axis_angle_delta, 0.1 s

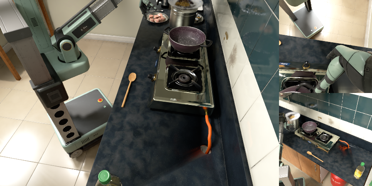R 615 -176 1119, 23 -70 -68, -20 65 -73, 70, tips 15 -12 123, 16 103 125, 6 43 74, -10 40 66. Camera -180 -1164 1698, 39 55 -74, 81 -58 0

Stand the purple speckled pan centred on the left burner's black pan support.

done
